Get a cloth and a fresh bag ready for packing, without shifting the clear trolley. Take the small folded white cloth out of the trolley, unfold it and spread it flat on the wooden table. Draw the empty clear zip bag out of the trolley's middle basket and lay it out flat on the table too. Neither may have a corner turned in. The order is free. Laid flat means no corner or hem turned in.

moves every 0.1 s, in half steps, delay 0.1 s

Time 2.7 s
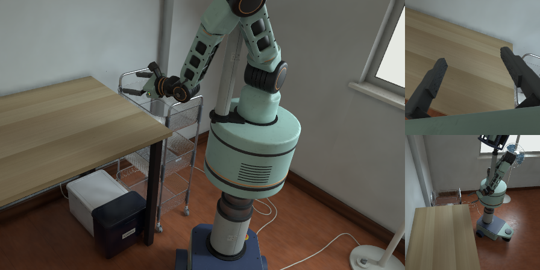C532 R454655568417524550539463584080e534553518

hold
R500498498
R501498494498500502500
R502494486496500504500
R505492476491500505500
R506486466487500509500e514480518
R509480455483498510500e519476524
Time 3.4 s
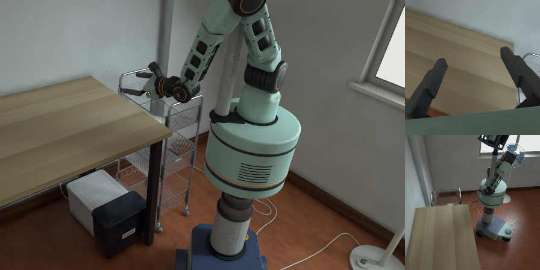C532 R454654565416524549540466585080e536552519

R512474445478498514500e525470531
R517468436474498515500e533466532
R522462426470500519500e536464538
R527454419466500518500e541460543
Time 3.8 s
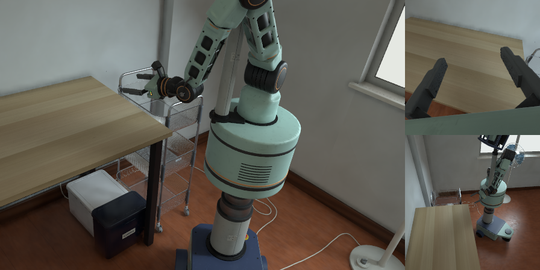C532 R456650556414523545541480589080e541546524

R534446413464500520500e547458550
R542436410459500522500e552456556
R552430409457500523500e557456563
R560422410455500523500e561458569
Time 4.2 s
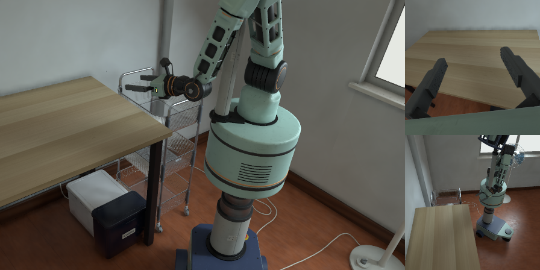C532 R461641542411522541543504590080e549539532

R572414411453500523500e566458576
R582406417451500521500e569460584
R593402422449500520500e570462590
R602398431449500520500
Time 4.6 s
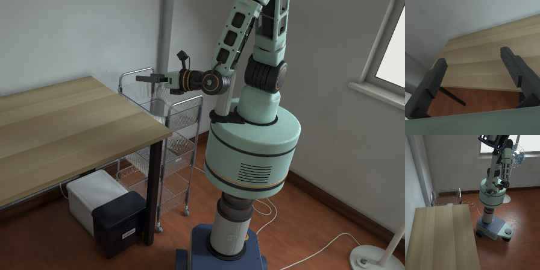C532 R473627528409521535540533585080e560533546

R613396442449500520500
R622394453450500519500
R631396466450498519500
R637398481450498517500e576494613
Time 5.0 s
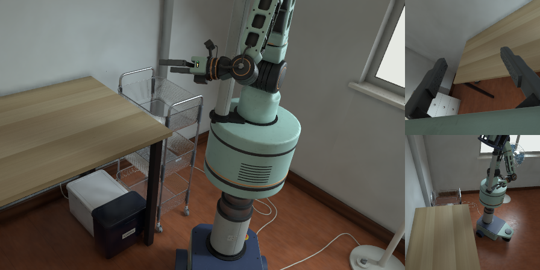C532 R492610518406520529535560572080e573529562

R642404494452498515500e576502615
R644412508454500515500e576508613
R647420518456498513500e572518613
R646430530458498513500e568524612
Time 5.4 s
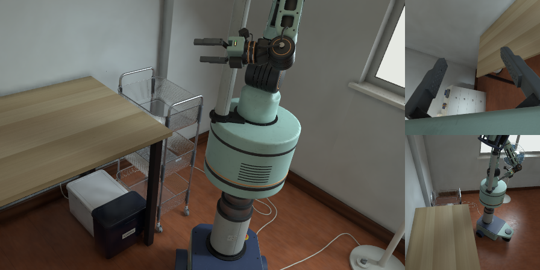C532 R515595517404518523528580553080e585530581

R642438540460498512500e564530612
R637450550462498512500e558534607
R630460557465498510500e555540605
R624470562467498510500e549544600
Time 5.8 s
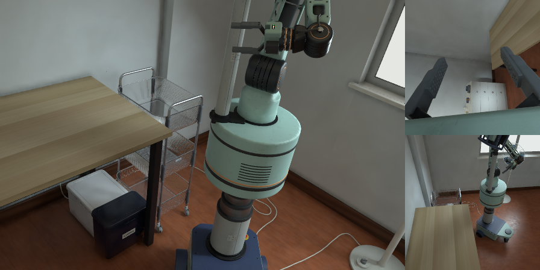C532 R538585523403516517521592534080e596535599

R615478565471498511500e546548594
R605488566475498509500e541548587
R595494565477498509500
R586500562479500508500
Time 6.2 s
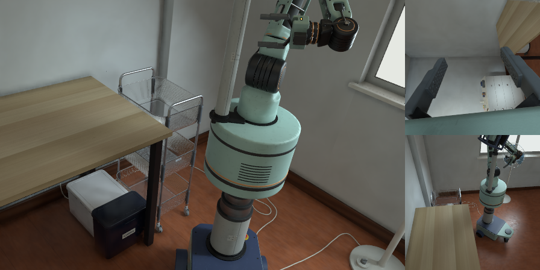C532 R557582533402512513514597519080e603543614

R576504559481500508500
R564508554483500506500
R555508546485500506500
R544510541489500505500
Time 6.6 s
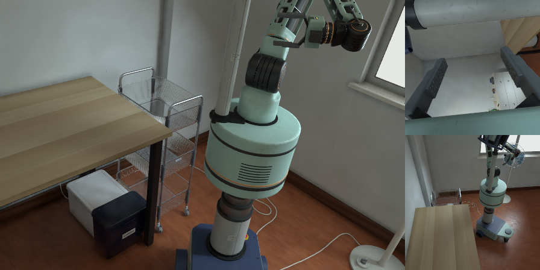C532 R570582542401509511510599508080e607550624

R535508532491500505500
R525508525494500503500
R518506518
hold
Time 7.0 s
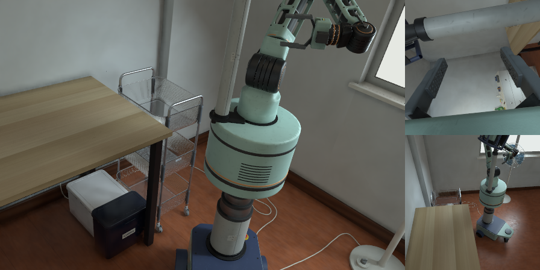C532 R576584548401506510507600503080e609554629

hold
hold
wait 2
R498498500498502500500
R494498501496504500500
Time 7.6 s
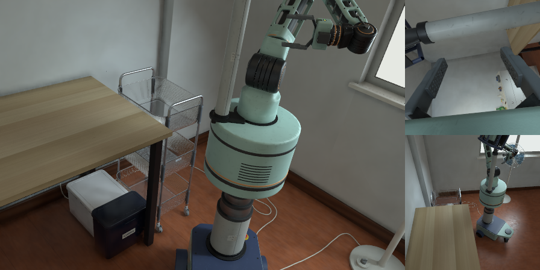C532 R577584549401506510507600503080e609555629

R490500503494508497500
R485500504494512495500
R479500506493516493500
R475500507489522493500e530504487
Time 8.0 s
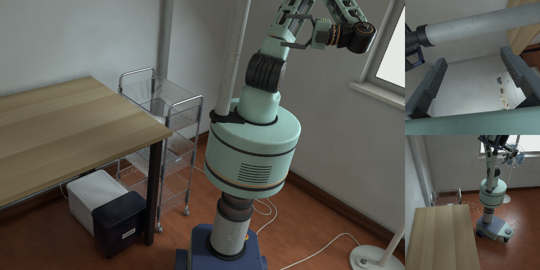C532 R575584549401508515508600499080e611555628

R471502509487526492500e538506484
R468502513485530490500e544508481
R466502516483532490500e545506477
R461502522479536490500e547508473
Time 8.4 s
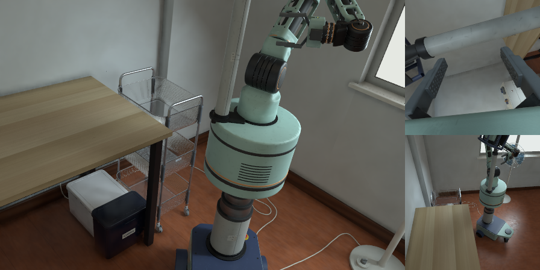C532 R570584551405514528512599490080e617556625

R461504526477540489500e550506469
R460506532475544491500e552508464
R460506536473548491500e555508458
R461508542469552492500e557510454
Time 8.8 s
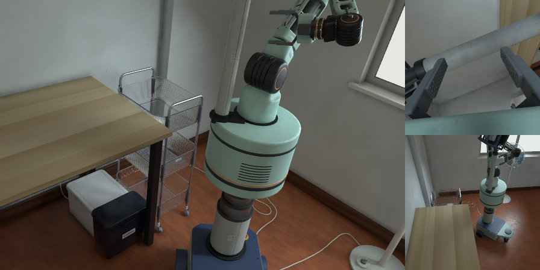C532 R564585556415525546514596475080e626557619

R464508548467554492500e558510448
R468510553466556494500e559510444
R471512557464558496500e559512440
R477514562464560498500e558512434
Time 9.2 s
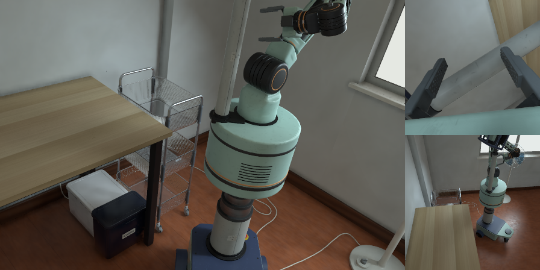C532 R558587564434538564506589454080e635559610

R485516565462564500500e556514428
R490516567462566502500e555514424
R498518568461566504500e551514419
R506520569461568506500e548516415
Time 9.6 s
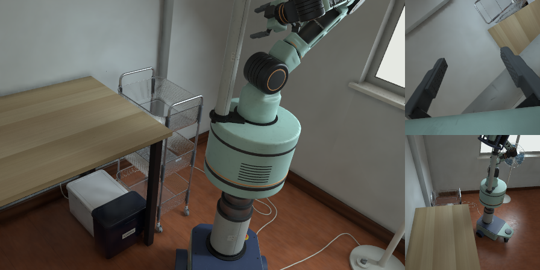C532 R555589574459554574486576437080e644561598

R515522568463568510500e544516412
R521524567462570512500e540516408
R527524563464570514500e537516406
R534524560464570514500e531516403
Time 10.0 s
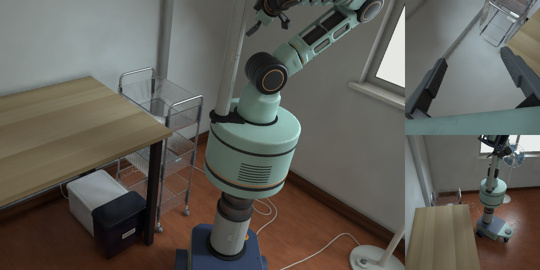C532 R558593586485568571457560433080e651563583

R540524555466568516500e527518402
R545526547468568519500e521518402
R548526542470568519500e515518401
R548526538471566521500e509518402
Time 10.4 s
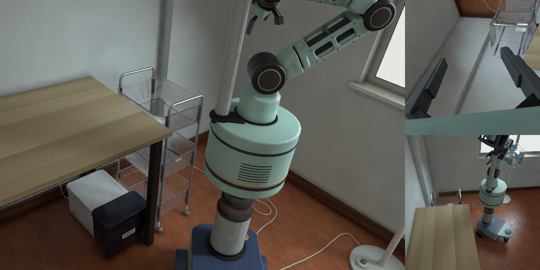C532 R564597595503581559427542446080e654566567

R551526532471564521500e504518406
R551526526473562521500e502518408
R550526520476560519500e498516411
R549524516480556520500e493516415
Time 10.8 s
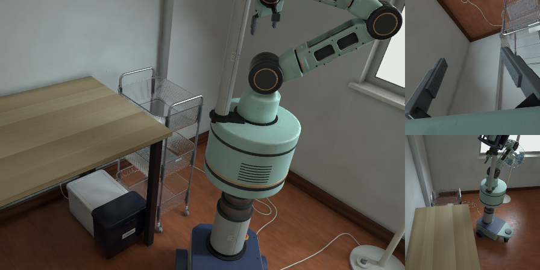C532 R572602600512590542408525471080e655569552

R547522511482554520500e489516418
R545520507484550518500e488516424
R542520503484546518500e486516430
R538518502486542517500e485514436
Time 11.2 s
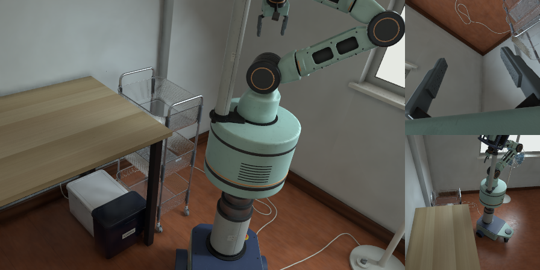C532 R580606602512595528401513498080e653572540

R534516500488538515500e484512442
R530516499490534513500e484510448
R525514497491530511500
R521512496493526511500
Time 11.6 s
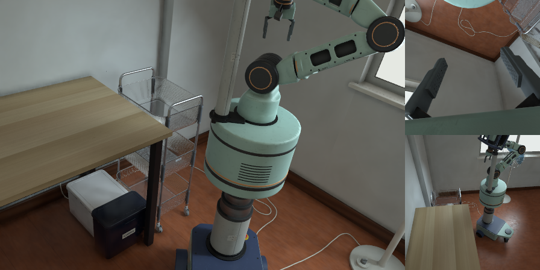C532 R586608602508598519402504519080e650573531

R519508496495520509500
R514506498495516508500
R510504499
R504502500498506502500
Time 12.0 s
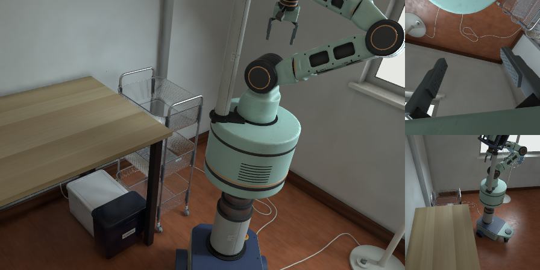C532 R589610601505599515405500530080e649575527

hold
hold
hold
hold
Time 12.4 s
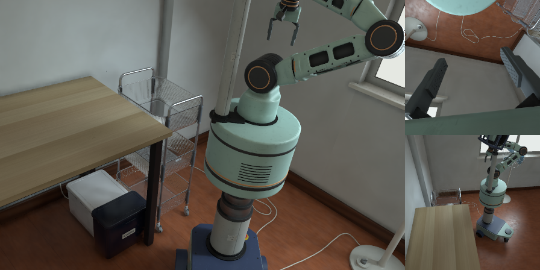C532 R589610601504599514405500532080e649575527

R496498500e493494493
R492498499500502502500e487490492
R486496500e483484490
R480494502500504504500e481480492
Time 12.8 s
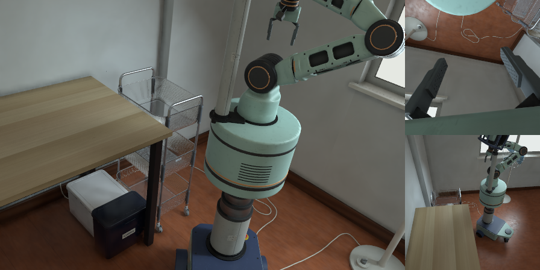C532 R588610601504599514405499532080e647574526

R475492505500506504500e475474493
R467492506499508506500e471470493
R463492508499508508500e465466492
R457490509499508510500e459464491
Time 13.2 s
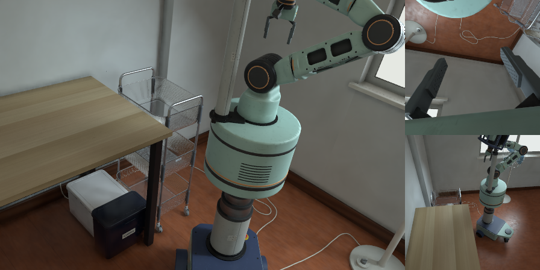C532 R584609602502599514407497536080e643569525

R450490513499510510500e453458493
R444490518499512510500e446452494
R439490521499514512500e442450498
R435490525498516514500e436446499
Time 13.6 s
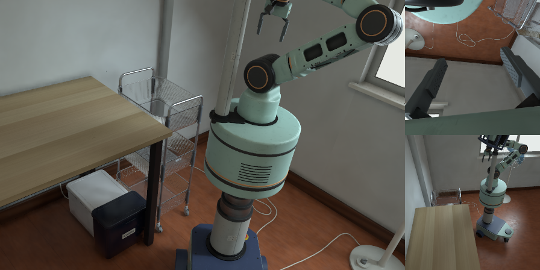C532 R576607604498599513409493541080e634561524

R430492528498518516500e432446500
R428492534498518516500e425444506
R423494542498520518500e420444511
R422498550498522518500e418442517
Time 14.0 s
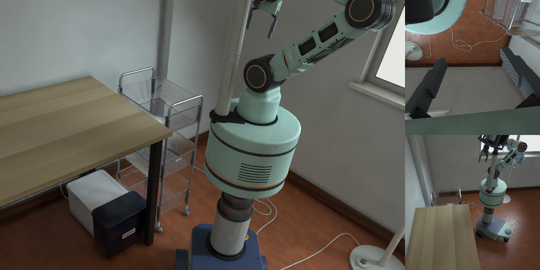C532 R565606609491599513414486550080e622552525

R419500557500526520500e415442525
R418502565500528522500e412442532
R417506573500530522500e409444540
R418510581497532524500e406448550
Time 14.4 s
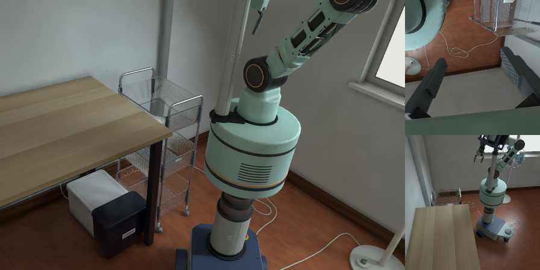C532 R552606619482597514424477561080e608542530

R422514590497534524500e407450558
R427518598497536524500e410454568
R430524605499538524500e413458577
R433530611499538524500e416462585
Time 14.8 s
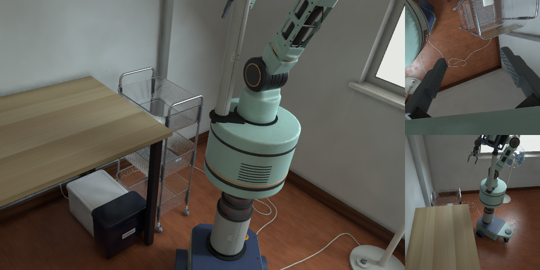C532 R538609636472594517444469577080e593534541

R435538615501538524500e421468594
R437546616502536522500e426474602
R435554611502532520500e433480609
R430564605500528518500e439486616
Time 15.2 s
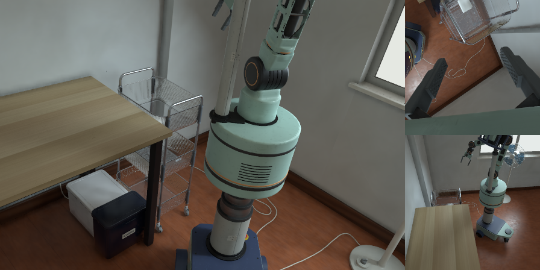C532 R529615653465591523462464585080e580529558

R425572596500524518500e444494621
R420580586500520518500
R417586575500518516500
R414590563500516516500
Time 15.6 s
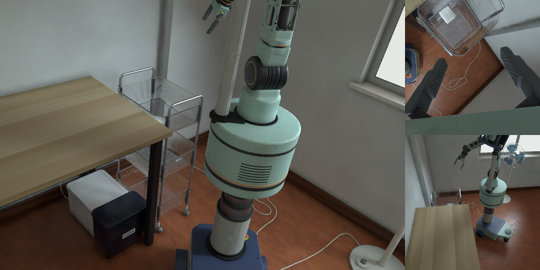C532 R517627669460587528478461590080e572529578

R414594553498516514500e462522625
R415598543496516514500e468528625
R418598535494518513500e476534624
R424596530494518513500
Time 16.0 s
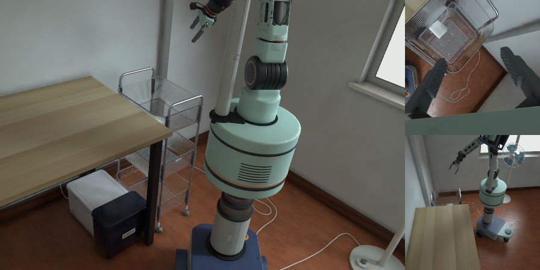C532 R503643678456584530489462592080e566533598

R427596522494518513500
R434594517492520513500
R441592509491522511500
R447588506489524511500
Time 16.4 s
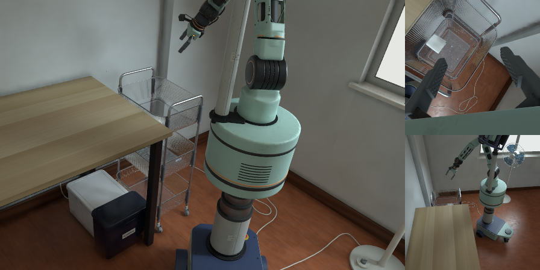C532 R492658682453582532502465594080e563541617

R452584501489524509500
R458580497487524509500e507566597
R464574494487524507500e510566590
R469570488487524507500e513568586
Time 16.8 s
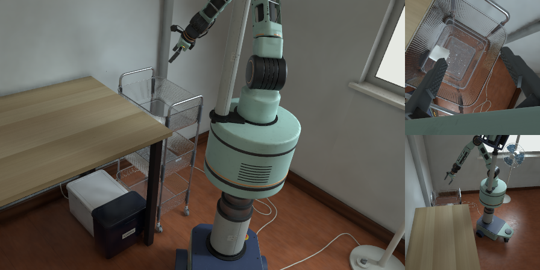C532 R484673683453582533517472595080e563551633

R473564487485524504500e513568578
R478560483485524504500e514568572
R480556482484522502500e515568566
R486552480486522500500e515566560
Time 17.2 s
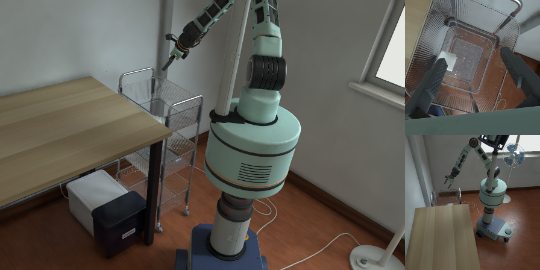C532 R480683681456584532531480593080e565562645

R488546481486520500500e514564554
R490542479486520500500e515560548
R492536481486518500500e515558544
R492532479486516498500e514554538
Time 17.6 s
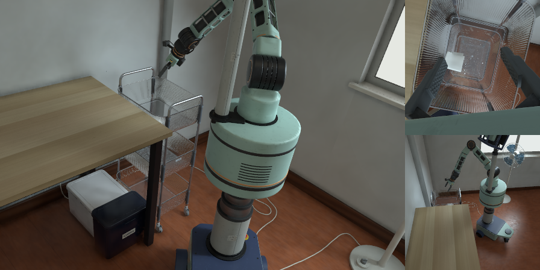C532 R478691678459586530541488590080e568572653

R494528481486514498500e512552534
R496526479486514498500e513546530
R498522484488512499500e511542525
R498518484490510499500e510536521
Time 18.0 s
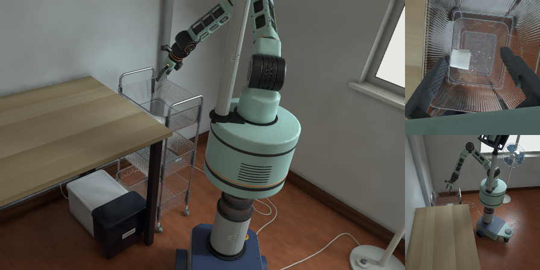C532 R477696675462589526549495587080e570580658

R498514486492508499500e508532517
R499510488492508499500e509526513
R499508490494506499500e507522511
R499506494496504500500e505516509
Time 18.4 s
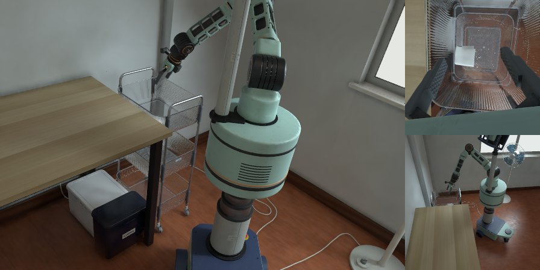C532 R476698672464590524553499585080e572585661

R498504496498502500500e501510506
Re502504502
hold
hold
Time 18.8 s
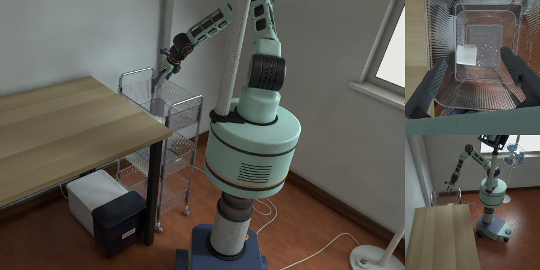C532 R476699672464590523554500584080e572586662

hold
hold
R500502498
R500510498e500512500
R500526498e500528500
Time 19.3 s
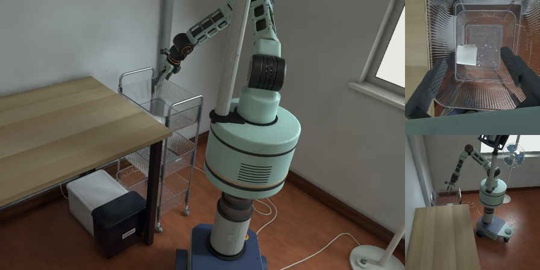C532 R476700672464590523554500584080e572587662

R502544500e500544500
R502558500e498558502
R500564500e498562504
R500562500e498562504
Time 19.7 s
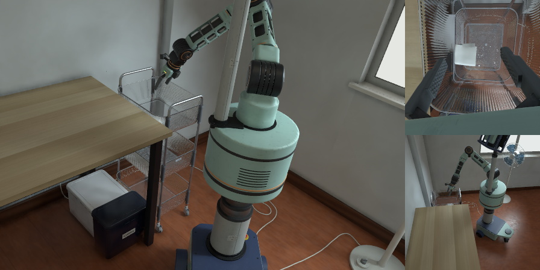C532 R476708672464591523554500584080e572595662

R500558500e498558502
R500554500e500554500
R500552500e500554500
R500552500e500554500
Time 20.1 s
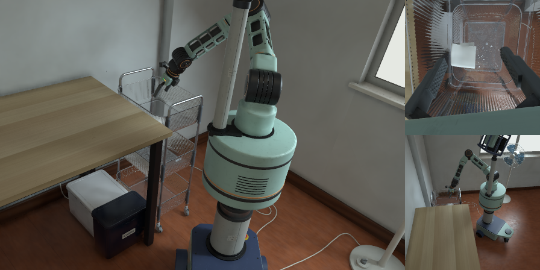C532 R476718672464591523554500584080e571604662

R500550498e500552500
R500552498e500554500
R500554498e500554500
R500552500e500554500
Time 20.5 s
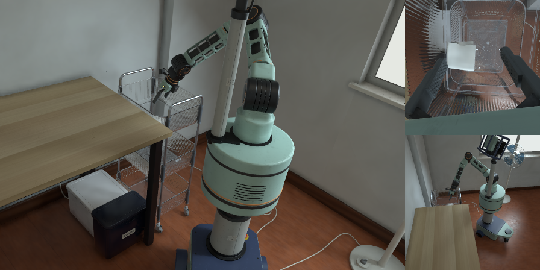C532 R476726672464590523554500584080e571613662

R500550500e500550498
R500540500e502544496
R500528500e503532494
Re502516496
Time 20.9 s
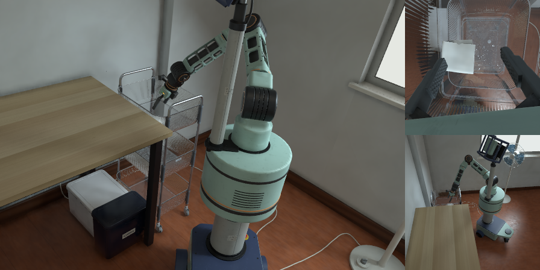C532 R476734672464591523554500584080e572621662

hold
hold
hold
hold
hold
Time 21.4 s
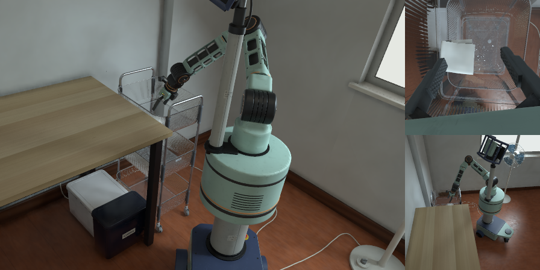C532 R476734672464590523554500584080e572621661

R498508500500502500460
R496520504500504500460
R491540507500506500460
R487558511500508500500
R485572510500510500462
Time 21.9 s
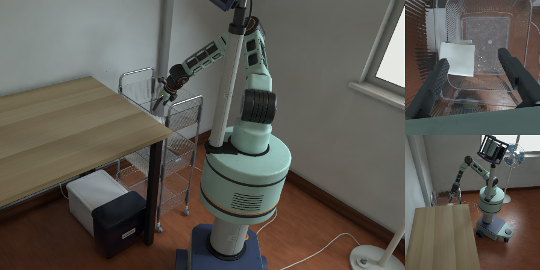C532 R475738672465591524556500583049e570625663

R483576510500510500500e471574525
R487570507500508500500e477568522
R491556505500506500500e484556516
R496542502e491542511
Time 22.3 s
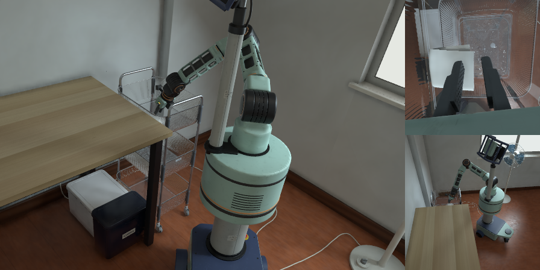C532 R473750674466591525560500580024e565636667

R500530502
R500522500
R500514500500500500495
R500508500
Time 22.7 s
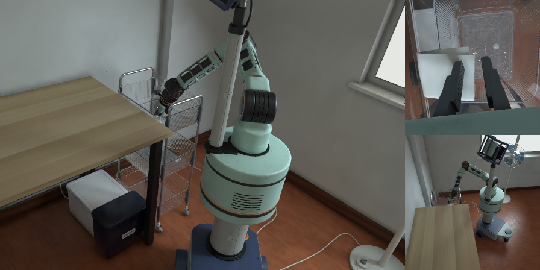C532 R473755674467591526561500579023e565640668

R500506500500500500491
R500506500
R498508502500500500480
R498506502
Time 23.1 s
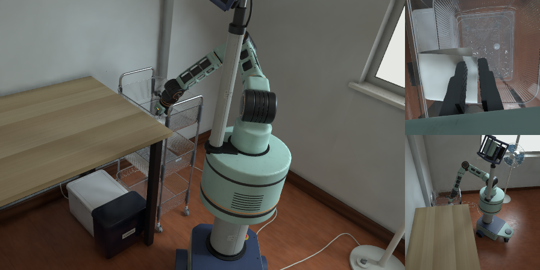C532 R472756674466591526561500579010e565641668

R496508502
hold
hold
hold
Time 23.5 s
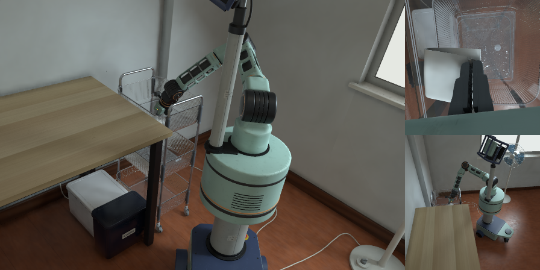C532 R472757675466591526561500579003e564642668

R500502500
R498492500
R498476500502500500500
R494450497502498502500
R492422495504498504500
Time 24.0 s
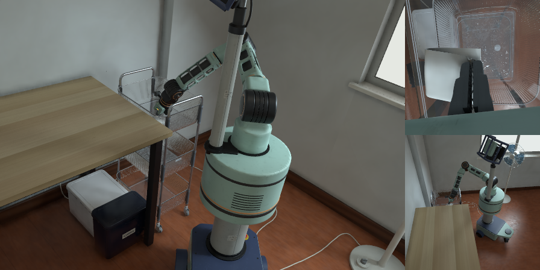C532 R472754675466590526561500579003e564639668

R491394493503496506500
R491378491505496507500e525410471
R489368491505496507500e530406465
R489364491505496507500
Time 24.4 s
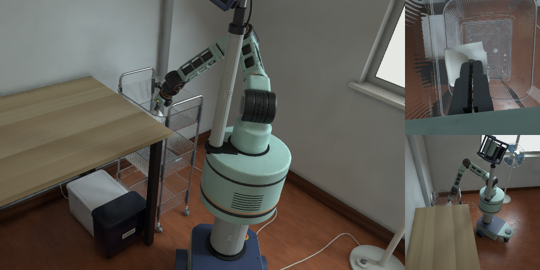C532 R470738674463589528560500580003e568626663

R489364491505496509500
R489364489505496509500
R490364485507494511500e534414449
R486364480509494513500e538420448
